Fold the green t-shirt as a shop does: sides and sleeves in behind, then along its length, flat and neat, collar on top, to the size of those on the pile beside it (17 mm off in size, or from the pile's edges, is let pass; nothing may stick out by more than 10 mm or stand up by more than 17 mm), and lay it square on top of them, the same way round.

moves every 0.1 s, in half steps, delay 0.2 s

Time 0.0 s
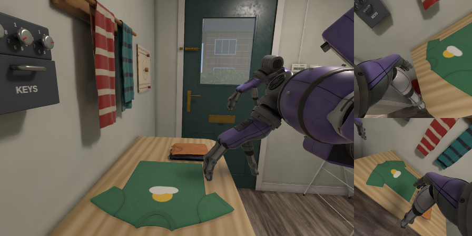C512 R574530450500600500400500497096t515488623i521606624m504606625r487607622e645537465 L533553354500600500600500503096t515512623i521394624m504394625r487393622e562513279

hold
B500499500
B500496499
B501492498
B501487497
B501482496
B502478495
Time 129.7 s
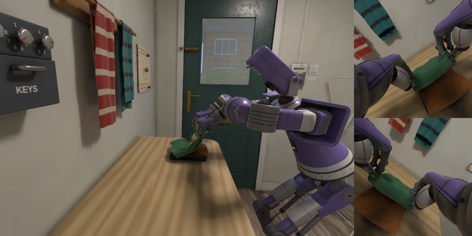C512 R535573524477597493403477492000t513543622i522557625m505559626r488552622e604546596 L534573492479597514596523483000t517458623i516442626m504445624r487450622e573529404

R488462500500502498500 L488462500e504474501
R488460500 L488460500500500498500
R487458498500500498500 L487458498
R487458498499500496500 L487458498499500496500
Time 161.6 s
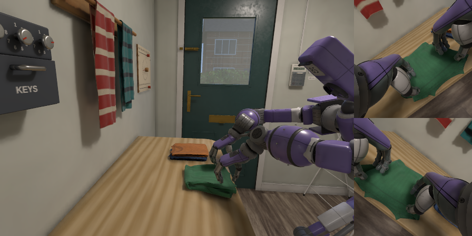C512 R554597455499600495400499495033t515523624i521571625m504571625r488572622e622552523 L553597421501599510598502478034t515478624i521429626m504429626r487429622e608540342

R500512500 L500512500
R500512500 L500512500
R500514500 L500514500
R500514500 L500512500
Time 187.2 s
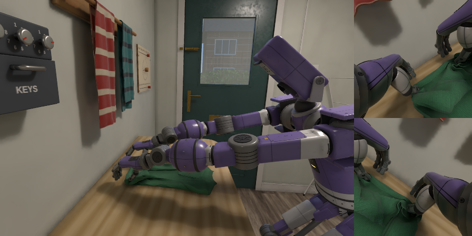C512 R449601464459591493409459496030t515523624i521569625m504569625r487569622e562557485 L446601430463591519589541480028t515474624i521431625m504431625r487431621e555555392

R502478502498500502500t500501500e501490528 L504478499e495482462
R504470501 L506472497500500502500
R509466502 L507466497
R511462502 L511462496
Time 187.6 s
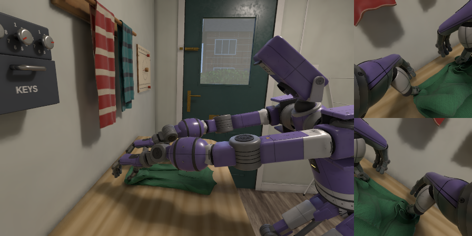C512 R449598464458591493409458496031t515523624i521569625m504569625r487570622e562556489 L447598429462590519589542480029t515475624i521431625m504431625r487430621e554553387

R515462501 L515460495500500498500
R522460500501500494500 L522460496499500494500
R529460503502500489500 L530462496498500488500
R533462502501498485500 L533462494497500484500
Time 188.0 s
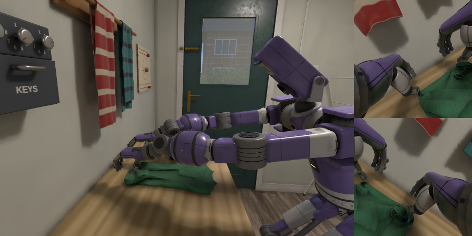C512 R452590464459591493409458496030t515524624i521569625m504569625r487570622e563554496 L449590429462590519589541480029t515475624i521431625m504431625r487430621e554548379

R537468501500498482500 L535466493497500484500
R535470499500500482500 L534472495497500484500
R531478500501500484500 L530478498497500484500
R520486500500500488500 L522486498498502488500
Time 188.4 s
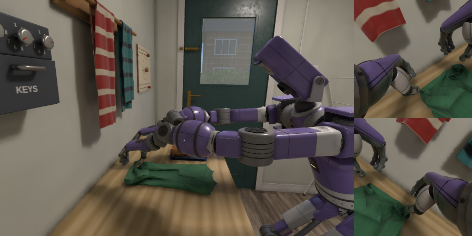C512 R459583464469595493405469495030t515524624i521569625m504569625r487570622e564550503 L457583427471594517593532480030t515475624i521431625m504431625r487430621e554543371

R515490501 L514490499498502492500
R508496498499500496500 L508496498
R502498500
hold
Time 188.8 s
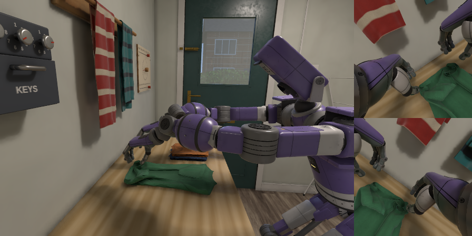C512 R464580464475597493403475496030t515524624i521569625m504569625r487570622e565547505 L461580427478596516594525479030t515475624i521431625m504431625r487430621e555539369

hold
Rt500502500i500498500m500498500r500498500 L504500501500500498500t500499500i500502500m500502500r500502500
Rt500505500m500499500r500496500 L508500500t501495499m500502499r500504500
R500500500500498500500t500501500m500498500r500497500 L518500500500500498500t500498500m500502500r500502500e503488485
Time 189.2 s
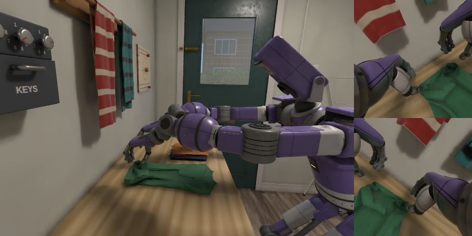C512 R464580464476597493403476496030t515524624i521569625m504569625r487570622e564547505 L461580427479596516595525479029t515475624i521431625m504431625r487430621e555539368

Rt500504500i500495500m500495500r500496500 L529500503498502498500t500498500i500501500m500501500r500505500
R500502500500498500500i500498500m500499500 L540500505497504496500t501490497i500506498m500503499
R502502500t501512497i500494498m500497499r500495500 L548502505499504494500t500497500i500504500m500504500r500504500
R504502497500498500500t500503500i500496500m500496500 L554504508499504494500t500499501m500504501r500503500
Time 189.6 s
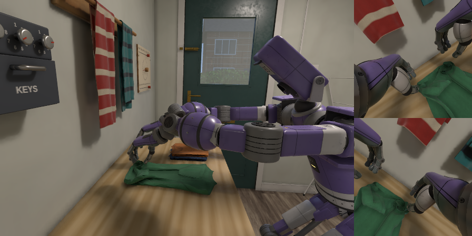C512 R464580464476597493403476495022t515528624i521565625m504565625r487565622e565546505 L466580427480597515595523478024t515472624i521433625m504433625r487435622e555537365

R504502497500498500500t500501500i500499500m500499500r500496500 L563506508497504493500t499502502i500501501m500504501r500504500
R505504495498496500500t500507498i500495499m500497499 L569508509497506493500t500498501i500504500m500505500
R505504495498496498500t500501501i500498500m500496500r500496500 L573508510497506493500t500496500i500504500m500506499r500504500e512488469
R507506495500496498500t500500502i500498501 L578510513498506490500t500495500i500505500
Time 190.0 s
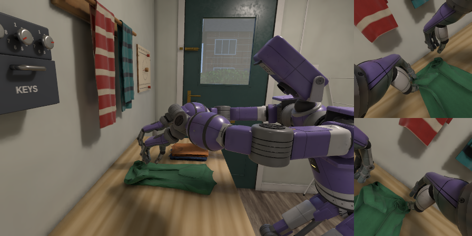C512 R464580464476597493403476493014t515533624i521561625m504563625r487560622e565547506 L478581429485598514595519475016t515469624i521437625m504438626r487440622e557537359

R509506492500496498500t499499502i500499501m500497501r500495500 L580512515498506490500t500495500i500504500m500505500r500505500
R510508490t500504500i500496500m500496500r500494500 L583516517496506491500t500495500i500505500m500504500r500505500
R512508488500498498500t500506500i500495500m500495500r500494500 L583516519496508491500t500495500i500505500m500505500r500505500e507496484
R515514481500496498500t500505500i500495500m500495500e501502504 L585520520496508489500t500495500i500505500m500504500r500504500e504494491
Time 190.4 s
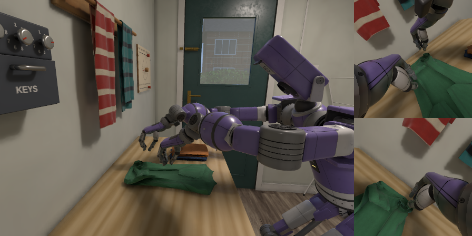C512 R466581462478597491403477491008t515535625i521558625m504558625r487556622e565548506 L495583431490599513595513470004t515463625i521443625m504445625r487444622e560535352

R519522470499496496500t500505500i500495500m500495500 L588524524494508489500t500497499i500502499m500501500e500498500
R523528459499496494500t500506498i500497499m500499499 L588528526494508489500t501488495i499507497m500504498e498504502
R527538448499496494500t501515495i499492497m500496498 L589534530494508489500t502478491i499513495m500506497e495510507
R525540450499496496500t503524489i499486494m500494497 L579536528496508491500t503477490i499514495m501507497e493510516
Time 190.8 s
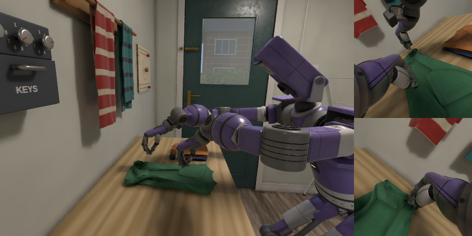C512 R470585457480598490403479488000t515541625i521553626m504552625r487551622e565548507 L514588436498600509593506465000t515459624i521447625m504449625r487449622e561535350

R522544457499496496500t502516493i499490496m500496498 L570538527496506491500t502487495i499509497m501503499
R516538468499498496500t501506498i500495498m500499500 L555536522497504493500t501497499i499505498m500501500
R510536480t501500499i500498499m500501500 L540534515497504494500t500501500i500502499m499500500
R506532487 L529532511
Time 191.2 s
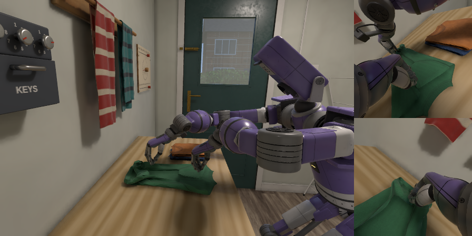C512 R475594447483598489403482486000t514546623i521553626m504551624r487551622e565553504 L530595441504600506592498461000t515455623i521447626m504450625r487449622e560537353

R502530491 L518528507
R501526494t500502499 L511524504m501500500
R502522498 L507522503
R502520498 L504518501
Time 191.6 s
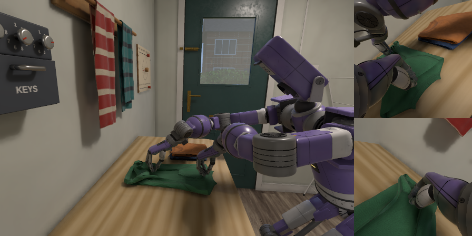C512 R476600445484598489402483486000t515543623i522553625m504552624r487551622e565556502 L536602443506600505591496459000t515457624i521447625m503450625r487449622e559541355

R500516500 L502514500
R500510500 L500510500t500497499r500504500
R500506500 L500506500t501487495i499508497m500503498
Lt503477490i499514494m500506497
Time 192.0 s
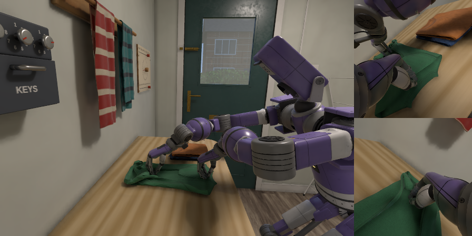C512 R476604444484598489402483486000t515543623i522553625m504552624r487551622e565559501 L536605443506600505591496459000t515457624i521447625m504450625r487449622e559544356

Lt504473487i498517492m500508496
Rt501503500
hold
Ri499498499
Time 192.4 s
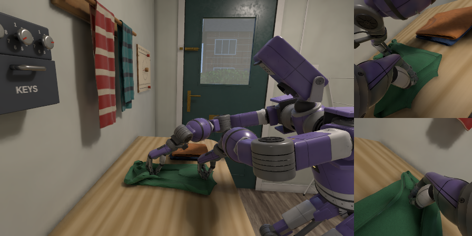C512 R476605444484598489403483486000t515543623i522553625m504552624r487551622e566559501 L536606443506600505591496459000t515451622i524448625m503452624r487453622e559544356

Ri499497499
Rt502514495i498491497m501496499r500496500
Rt503524489i498485494m501493498 L500502500
Rt504527486i498483492m501493496 L500504500
Ri499482492 L502504500
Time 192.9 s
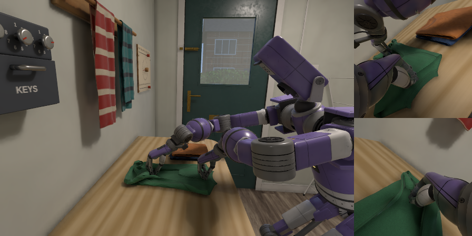C512 R476605444484598489403483486000t514545623i521553626m504551625r487549622e566559501 L536606443506600505591496459000t515450622i524449625m503452624r487453622e559544356

R498500500i497483492m500493496 L506502499
Rt503515492i495492496m500494497r500504500 L512502500e500494500
R498500500500502502500t504518490i496490495m501492497r500500499 L516502499
R498500500i497489494 L520502498
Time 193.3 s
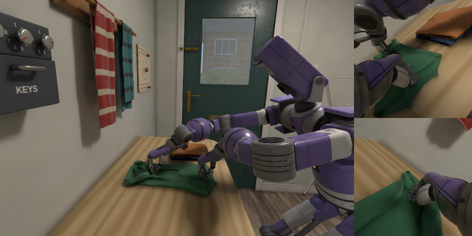C512 R476605444484598489402483486000t514553620i523547624m503552624r487547622e565559501 L537606443506600505591497459000t515450622i524449625m503452624r487453622e559544356

R498502500r500498500 L526502497
R496500499498502500500 L530502498
R496500499i496489495 L532502498
R496500501m500492496 L532502498500500498500
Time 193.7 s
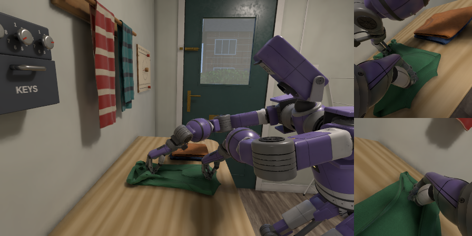C512 R475605444483598489403482487000t515553620i523548623m504552625r487547622e565559501 L542606443506600505591497459000t515450622i524449625m503452624r487453622e559544355

R496500501i498488494 L534502497
R496498499500502502500 L535502499
Rt507519490i501488494 L532502498e498496509
R498500500 L530502498e497494507
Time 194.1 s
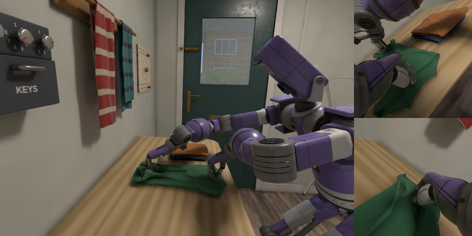C512 R474605444483598489402482488000t511552621i518548624m502553625r487547622e565559500 L549606443507600505591496459000t515450622i524449625m503452624r487453622e559545355

L528502499500500498500e499502504
R496500501500502500500 L522502498
L518502499
L514502499
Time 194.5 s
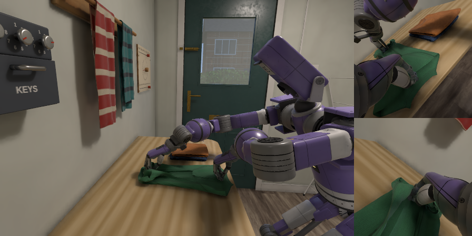C512 R474604444482598489402481489000t514554620i522547624m503552625r487547622e565559500 L555606442507600505591496459000t515450622i524449625m503452624r487453622e558545356

L510502500
hold
hold
hold
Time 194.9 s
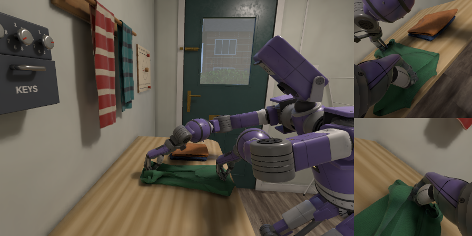C512 R474605444482598489402481489000t514554620i522547624m503552625r487547622e565559499 L557606442507600505591495459000t515450622i524449625m503452624r487453622e558545356

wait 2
R498500500
R494500499500502502500
R490500500501502504500
R484500501499504504500
R478502502499504506500
R476502501499506506500
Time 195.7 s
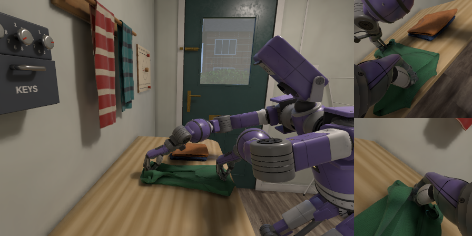C512 R472604444481598490403480490000t514554620i522547624m503552625r487547622e565559499 L557606442507600505591495459000t515450622i524449625m503452624r487453622e558545356

R472502501500506508500
R466502503500506510500
R464504503500506510500
R464502503500504512500
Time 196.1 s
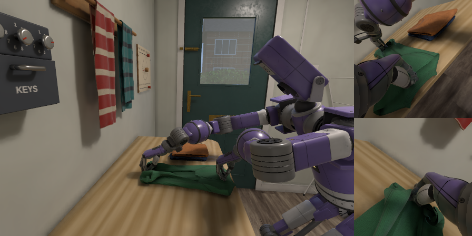C512 R467605445476597490403475494000t514554620i522547623m503552625r487547622e564560495 L557606442507600505591495459000t515450622i524449625m503452624r487453622e558545356

R466502505500504512500
R466502503498504513500
R466502503498504513500
R470502504500502512500
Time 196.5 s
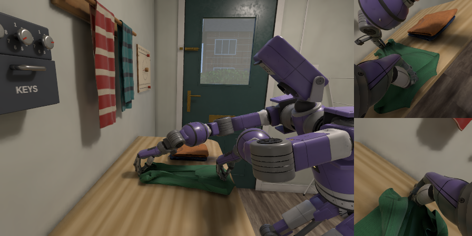C512 R459605445468594491405468497000t514554620i522547623m503552625r488546622e563560488 L557606442507600505591495459000t515450622i524449625m503452624r487453622e558545356

R474500503500502510500
R478500502500502508500
R486500501501502506500
R492500502t504514492i497491495m502493496r500504500
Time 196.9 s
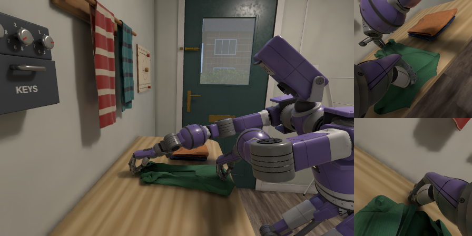C512 R453605446461591491408461499000t514554620i522547623m503552625r487547622e563560480 L557606442507600505591495459000t515450622i524449625m503452624r487453622e558545356

R496500501500500502500t502506496i499496498m501495498
Rt501498500i500500501m501498499
Rt501493501i502503502m500499500
Rt500493501i501503502
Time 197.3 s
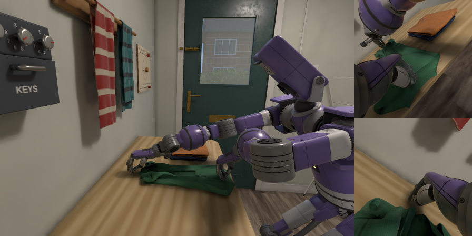C512 R451605446458590491409458500000t513553620i521548623m503553625r488549622e563559475 L557606442507600505591495459000t515450622i524449625m503452624r487453622e558545356

R500498500t499494501i502503501r500501500
R500492502t499491502i502506502m500502501r500503500
R501484504t498485502i503510503m500507501r500507500
R503472507t498481502i502514503m500509501r500508500
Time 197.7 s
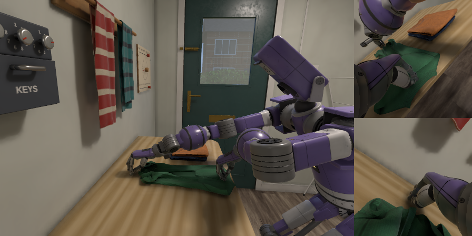C512 R451605446458590491409458499000t513550620i523548625m503552625r487551622e563559475 L557606442507600505591495459000t515450622i524449625m503452624r487453622e558545356

R508460511502500498500r500507500e495480548
R517452513503498495500t500493501i500508501e497476560
R523450516503498495500t501498501i500505500
R533460522500498492500t502500501i500504499
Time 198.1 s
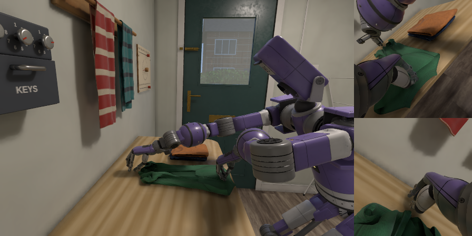C512 R451600448458590491409458500010t512534621i525558628m503560626r488559622e562557482 L557606442507600505591495459000t515450622i524449625m503452624r487453622e558545356

R541470525500500490500t502501501i499503499
R558476527499500486500t501501501
R569480529501498484500t501501501i498501499m501500500
R577486532500498482500e523486577
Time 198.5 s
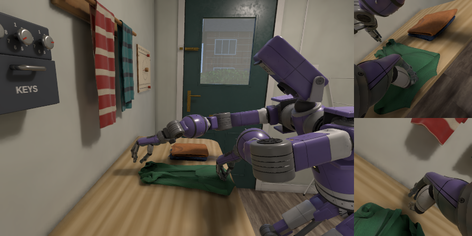C512 R458591452463593493407463498014t513532623i524560627m503561626r487561622e563554496 L557606442507600505591495459000t515450622i524449625m503452624r487453622e558546356

R581490529500500482500i499499499e526486570
R576494526500500482500e526488560
R566496524499500484500t501500501i499499500
R548498517500500488500i499500500
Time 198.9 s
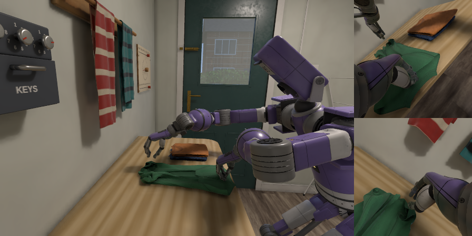C512 R474588458473596493404473498013t514533624i522561626m504561626r487561622e568552512 L557606442507600505591495459000t515450622i524449625m503452624r487453622e558545356

R532502510500500490500
R515502503
hold
hold
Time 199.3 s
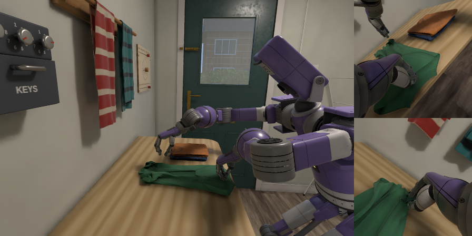C512 R486587462482598493402481498013t515533624i521560626m504561626r487561622e572551520 L557606442507600505591495459000t515450622i524449625m503452624r487453622e558545356

hold
Rt500499500i500501500m500501500r500502500 L500498500
Rt500498500i500502500m500502500r500503500 L500494500500498500500
Rt500497500i500503500m500503500r500503500 L498488500
R498500500500500498500t500498500m500502500 L498480500
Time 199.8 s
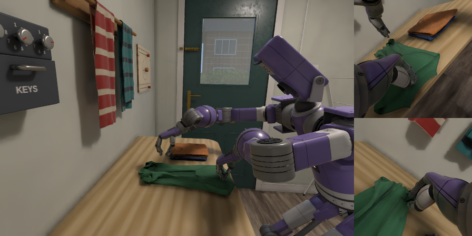C512 R486587462483598493402483498013t515533624i521561626m504561626r487561622e572551520 L557606442507600505591495459000t515450621i524449625m503452624r487453622e558545356

R498498500t500497500i500503500m500503500r500503500 L496470499500498502500
Rt500498500m500501500r500502500 L495466497500496502500t504480489
R500498500502500498500t501496500i500504500m500503500r500503500 L493464497500496502500t503487494i496512495m501503498r500497500
R498498500 L491466496500496502500t501500500i497505498m501498500r500495500
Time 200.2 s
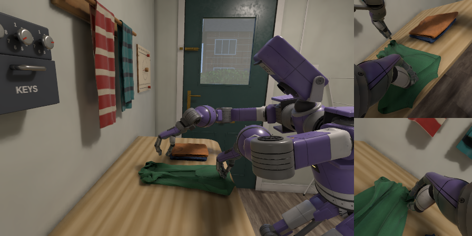C512 R486587462484598493401483498019t514530624i521564626m504564626r487564622e572551520 L557602442507600505592496460000t515450621i524449625m503452624r487453622e558543356

R498498500501500496500i500502500r500502500 L480466492500494502500t500515502i498493501m500492501r500489500e504474489
L468466484500492502500t500511502i500498500m500495501r500495500e508472478
R498498500499498496500 L452466475502490502500t500515502i500493500m500492501r500492500e514476469
R496500501499498496500 L439466467502490502500t500506501i500497500m500495501r500497500
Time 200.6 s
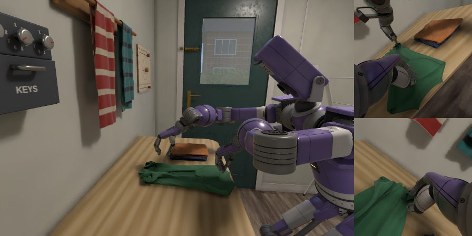C512 R486587462486599493401485498026t515526624i521567626m504567626r487567622e571550519 L554594441505600505593497464000t514452622i522446626m504450624r487448621e559539355

R496496501501500496500 L425466460502490502500t500508500i499493500m500491500r500492500
R496496501501500496500 L416470457502490502500t500503500i499498500m500496500r500497500
R498498500501500496500 L408478459502490502500t501506500i499495499m501494500r500494500
R496498503501500496500 L407484463500492502500t501502501i500498500m501498501r500498500e512492479
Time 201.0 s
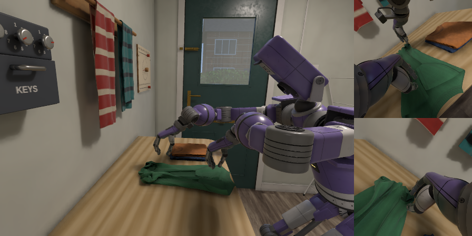C512 R485586462488599493401488497026t515526624i521568626m504567626r487568622e570549518 L542587434504600507595499470011t514466624i522440626m503441625r487440621e562535347

R496498503501500496500 L411492470500494502500t500505500i500495500m500495500r500495500e505494493
R496498501499500494500 L412496476500496502500t500503500e498500502
R498498500 L415502482e494504509
R498496500501498496500 L418500485500496502500m500499500
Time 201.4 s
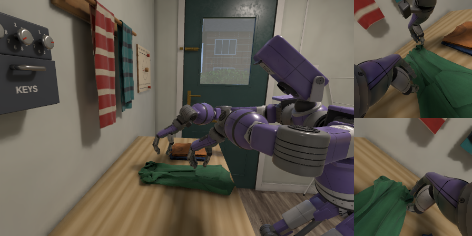C512 R485586463492599494400491497026t515526624i521568626m504567626r487568622e570548516 L523583427502600508597500476021t515471624i521435626m504435626r487435622e565533343

R496496503501498496500 L420500485
R496498501501500496500 L422502487
R498500500501500496500 L424502488500498500500
R498500500 L427502492e484502532
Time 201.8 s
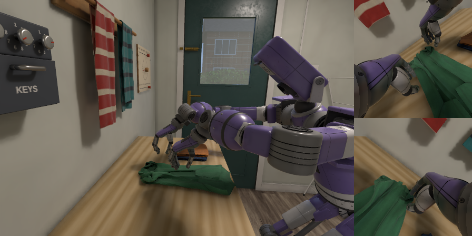C512 R484585463495600494400495496026t515526624i521568626m504567626r487568622e569548515 L505583423502600509598500478025t515473624i521433626m504433625r487432622e563535346

R498498502500500498500 L433502493500498502500e487500529
R498498500499500496500 L440502493
R498498500 L448502496
R498500500502500498500 L455504497
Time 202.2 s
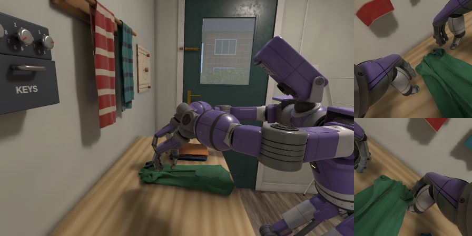C512 R484585463497600494400497496026t515526624i521568626m504567626r487568622e568547514 L490584421502600508598499479025t515473624i521433626m504433625r487432622e560535352

L463502497
R500500500500500498500 L471502497
L480502500
L488502500
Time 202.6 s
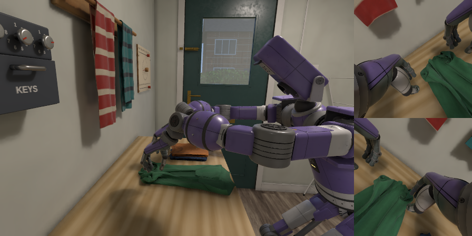C512 R484585463499600495400499496026t515526624i521568626m504567626r487568622e568546513 L480584420502600509598500479025t515473624i521433626m504433625r487432622e557537358

L494500499
hold
hold
hold
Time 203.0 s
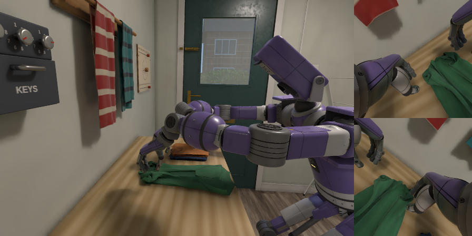C512 R484585463500600494400500496026t515526624i521568626m504567626r487568622e568546513 L477585420502600509598500479025t515473624i521433626m504433625r487432622e557537361

B504499500
B516496500
B530492501
B539490501
R493506503 B537490501
